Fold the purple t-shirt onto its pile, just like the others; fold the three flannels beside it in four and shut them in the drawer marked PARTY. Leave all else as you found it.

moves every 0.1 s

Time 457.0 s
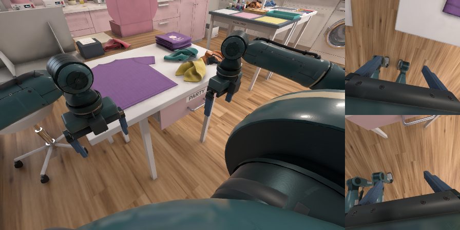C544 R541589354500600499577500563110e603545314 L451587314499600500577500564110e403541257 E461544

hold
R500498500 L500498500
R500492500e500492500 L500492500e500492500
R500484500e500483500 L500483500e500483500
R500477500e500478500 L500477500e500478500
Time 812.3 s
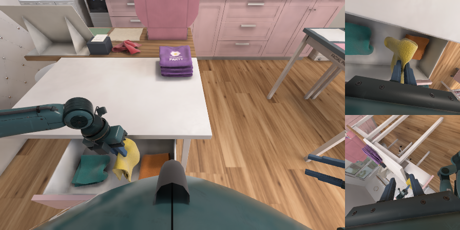C549 R599605296430544557500579438037e628536206 L456618311524597500597476499009e378547278 E500549

hold
hold
hold
hold
hold
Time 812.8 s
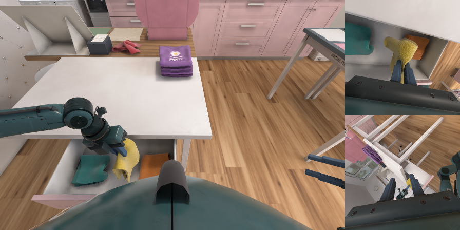C549 R599605296430544557500579438037e628536206 L456618311524597500597476499009e378547278 E500549

hold
hold
hold
hold
hold
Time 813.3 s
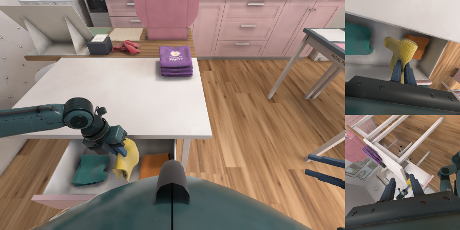C549 R599605296430544557500579438037e628536206 L456618311524597500597476499009e378547278 E500549

hold
hold
L496500500500500504500
L491500500500500508500
L489501500500500510500
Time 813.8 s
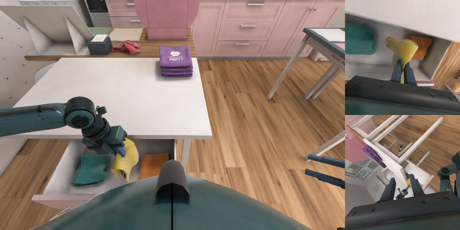C549 R599605296430544557500579438037e628536206 L454618311518598500598482499009e379547279 E500549

L487502500500499512500
L485503500500499514500
L482503500501500516500
L479506500500500517500
L477509500500500518500
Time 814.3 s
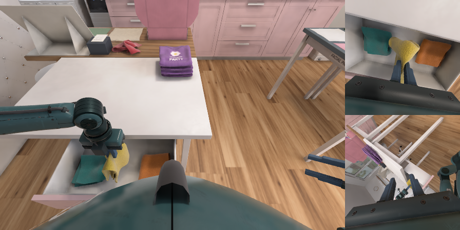C549 R599605296430544557500579438037e628536206 L445619311492600500600508500009e382547284 E500549

L480514500500500519500
L485517500500500519500
L493522502500500517500e525511522
L500526503500500515500
L510524503500500512500
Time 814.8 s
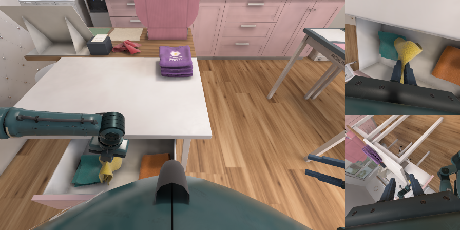C549 R599605296430544557500579438037e628536206 L439630312461592500592539500009e393552293 E500549

L518520502501500509500
L521518501501500507500
L521517501500501507500
L520517501500501507500
L519517501500500507500
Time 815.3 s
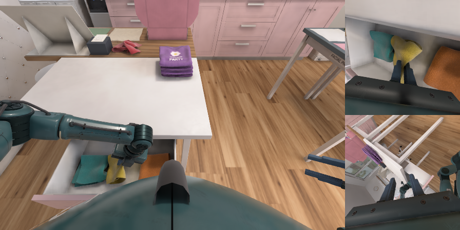C549 R599605296430544557500579438037e628536206 L449640313448585500585552500009e411562301 E500549

L516516500500500506500
L515516500500500505500
L512516500500500504500
L510515500500500503500e521509502
L507514500501500503500
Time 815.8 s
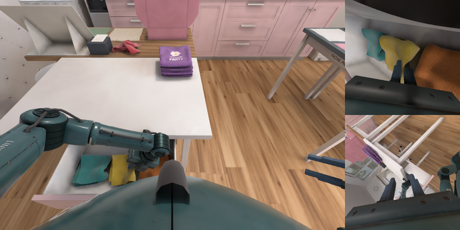C549 R599605296430544556500579438037e628536206 L456649313441581500581559500009e425569303 E500549

L504512500
L502507500500500501500
hold
L500500500
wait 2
L500500500500500501500
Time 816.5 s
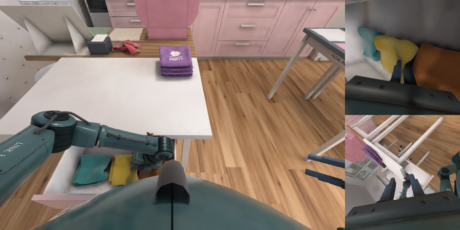C549 R599605296430544557500579438037e628536206 L458652313439579500579561500009e428571303 E500549

L500501500
L500503500
L499503500500500500511
L498500500
L496498500500500500519
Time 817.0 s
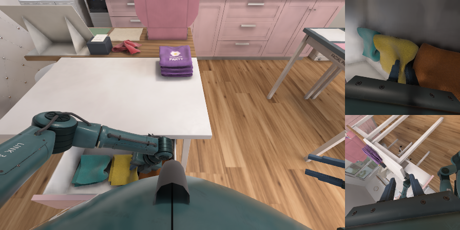C549 R599605296430544557500579438037e628536206 L458653313439579500579561500020e428571302 E500549

L495496500
L496497500
L498498500
hold
hold
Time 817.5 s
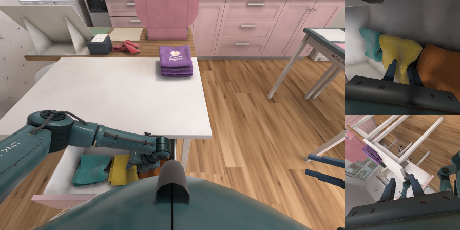C549 R599605296430544557500579438037e628536206 L456652313439579500579561500030e426571303 E500549

hold
hold
L508493500
L516485500500500500497
L515478500500500498500
L507475500500500496489
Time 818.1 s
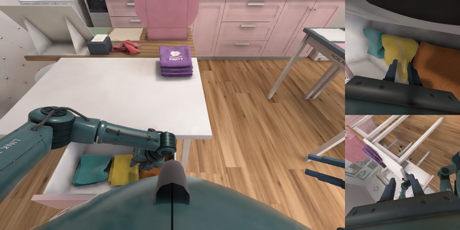C549 R599605296430544557500579438037e628536206 L461645313440580500580560500023e428569304 E500549

L495474500500500491500
L485476499499500486492e456477496
L474485499499500486500
L466495499500500488496
L463500499500500489500
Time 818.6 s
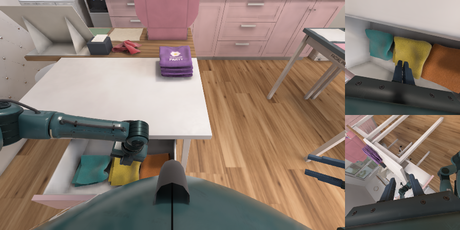C549 R599605296430544557500579438037e628536206 L449637312460592500592540500004e406560300 E500549

L462501500500500490495
L465507500500500493500
L471513500500500495500
L477516500500500496500
L482515500500500496500
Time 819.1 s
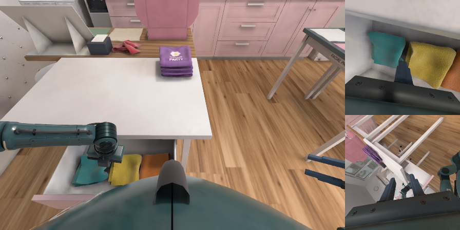C549 R599605296430544557500579438037e628536206 L433642312471596500596529500000e388556287 E500549

L490510501
L497503500
L500500500
hold
L500501500e501497503
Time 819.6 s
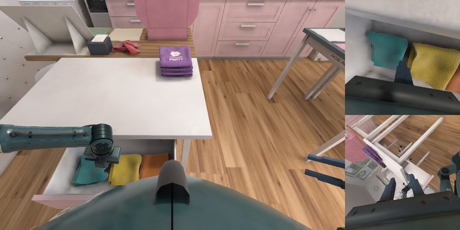C549 R599605296430544557500579438037e628536206 L431644313473596500596527500000e386556285 E500549

L500508501
L499516503499500499500
L498523503499500498500
L497525503500500498500
L495523502
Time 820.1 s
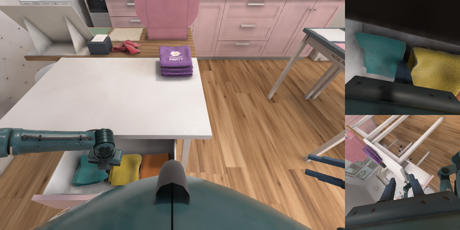C549 R599605296430544556500579438037e628536206 L430654314475597500597525500000e388559285 E500549

L494519500500500498500
L496512495497500498500
L497506489494500499500
L497507483492500500500
L498507479490499500500
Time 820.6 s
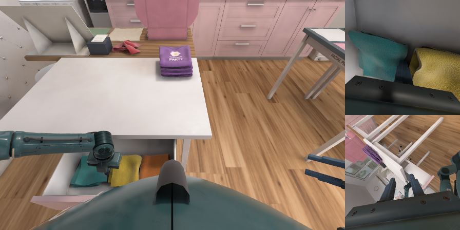C549 R599605296430544557500579438037e628536206 L429657311476597493597524498000e388561285 E500549

L499507477488499500500
L500507477488500500500
L500507478490500499500e502502501
L500506481491500499500
hold
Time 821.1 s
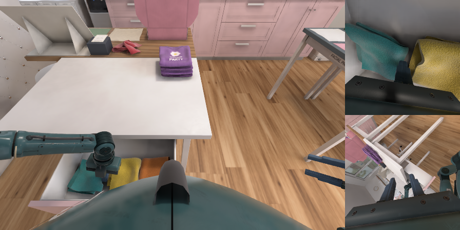C549 R599605296430544557500579439037e628536206 L429656303475594478597524494000e389561286 E500549

L499507492
L499507494
hold
L499505495
L500497496499499499500
L501487498501499499500
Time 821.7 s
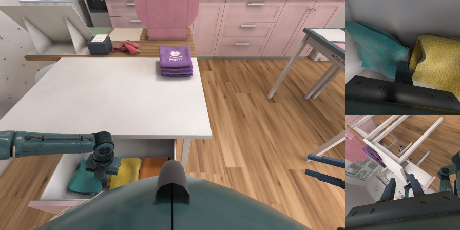C549 R599605296430544557500579438037e628536206 L429655302476594478597523495000e388561285 E500549

L502474503503500499500
L503466505505500498500
L503464507505499497500
L503465507505499496500
L503470506505500497500
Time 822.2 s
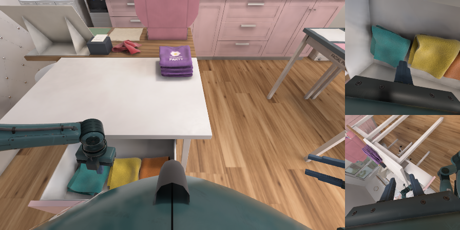C549 R599605296430544556500579438037e628536206 L431637305481597487598519497000e382553281 E500549

L503477505504500498500e492487495
L501487504e496492498
L500496501500500499500e499498499
Le500499500
hold
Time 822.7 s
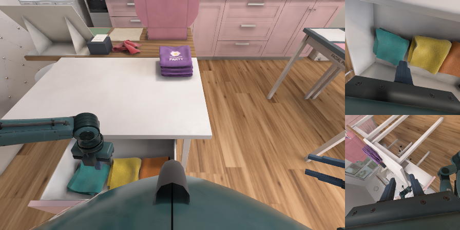C549 R599605296430544557500579438037e628536206 L431632306483598489599517498000e380549279 E500549

hold
hold
Le499509495
Le498515491
L500501500e499518490
Le499517490
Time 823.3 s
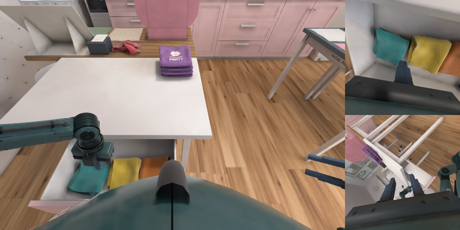C549 R599605296430544557500579438037e628536206 L431632306483598489599517498000e379554277 E500549

Le499516490
Le500517490
Le501517490
L500498499501500499500e500515488
L498491498503500496500e493503484
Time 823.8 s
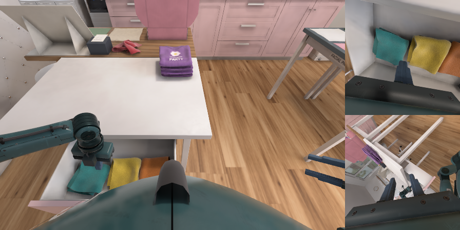C549 R599605296430544556500579438037e628536206 L431632306483598489599517498000e379563271 E500549

L495484497504499493500e486491480
L492480495505499491500e482481476
L491480493505499489500
L491482491506500488500
L491484488508500488500
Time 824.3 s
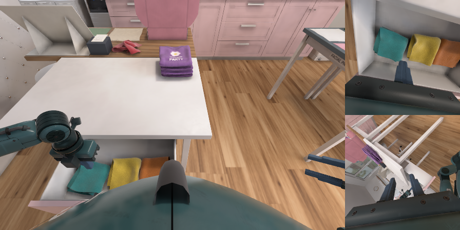C549 R599605296430544557500579438037e628536206 L427622302501600499600499499000e370553257 E500549

L490486483510500488500
L489488479511501488500
L490490474511502487500
L490493470512502486500
L491496468513502487500
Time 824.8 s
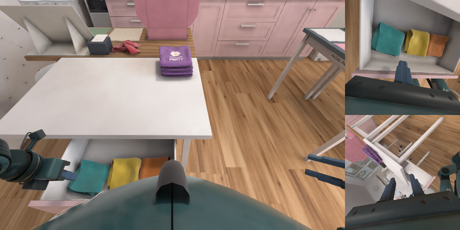C549 R599605296430544557500579438037e628536206 L422617292522596517598479495000e365526232 E500549

L493499466514502489500
L495502466513502490500
L497503467512503491500
L496506471512503492500e505482511
L497509472513503493500e500495516
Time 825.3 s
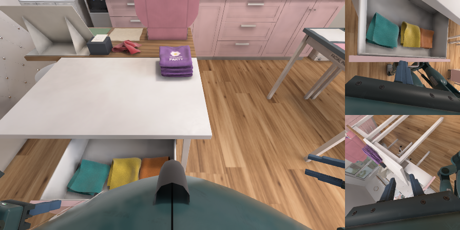C549 R599605296430544557500579438037e628536206 L419618272542582538591462481000e370507225 E500549

L500516476514502494500e493516509
L503523482514501497500e489535503
L504527490514500499500
L504527497513500501500
L504523502510499502500
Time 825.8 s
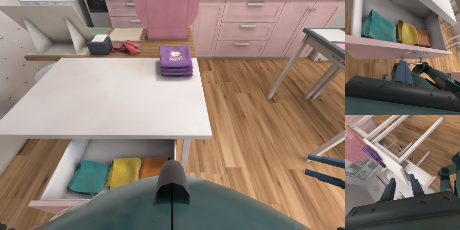C549 R599605296430544557500579438037e628536206 L420630263547568557588464470000e365523230 E500549

L503520505509498503500
L502513505506499502500
hold
hold
L500500500
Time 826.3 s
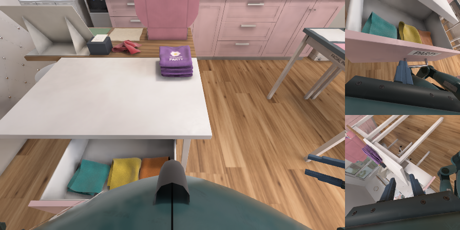C549 R599605296430544557500579438037e628536206 L421636265545563563589469468000e365533233 E500549

hold
L500500502501499500500
L500500508503499501500
L500501514504498502500
L500501520504498502500
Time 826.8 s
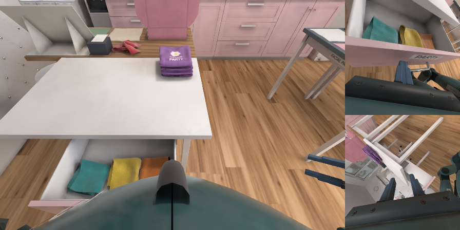C549 R599605296430544556500579438037e628536206 L421636269542561567591472469000e365535234 E500549

L501500523504497502500
L500500525505497503500
L500500529506497503500
L500499532506496503500
L500499534506496503500
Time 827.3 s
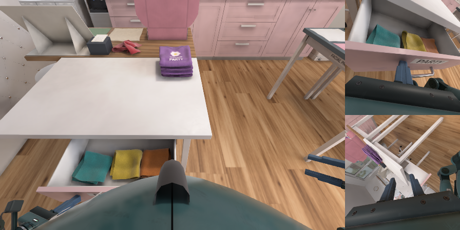C549 R599605296430544557500579438037e628536206 L421636283535557574594479472000e365539236 E500549

L500499535506496503500
L500499537506496503500
L500499537507496503500
L500499537507496503500
L500498537507496502500
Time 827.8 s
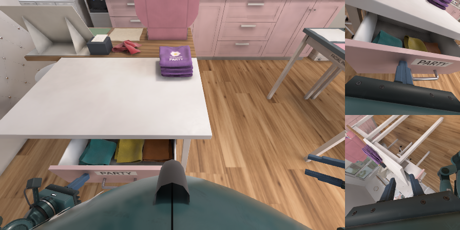C549 R599605296430544557500579438037e628536206 L421636302526551582597487478000e366547241 E500549

L500498537507496502500
L500498535506496502500
L500498534506497502500e505512516
L500498532506497502500
L500498530505497502500
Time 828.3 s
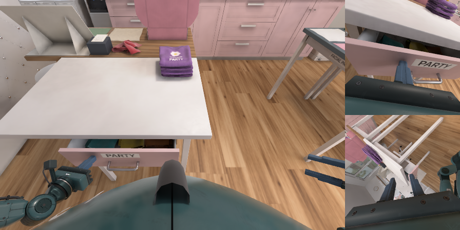C549 R599605296430544557500579438037e628536206 L421636319519543588598492483000e368554248 E500549

L500498527504498502500
L500498525504498501500
L500498521
L500498517
L500498511
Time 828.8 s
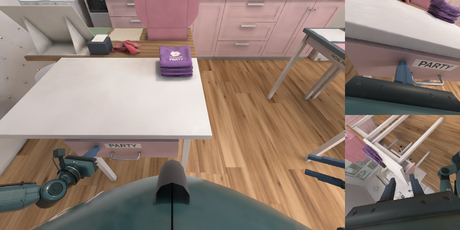C549 R599605296430544557500579438037e628536206 L421636329516541590599494485000e370558253 E500549

hold
L500499502
hold
L500499502
L500499505
L500499508
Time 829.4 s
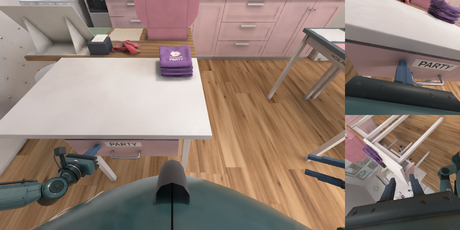C549 R599605296430544557500579438037e628536206 L421636331516540590599494485000e371558254 E500549

L500499509
L500499509
L500499508
L500499506
L500499504
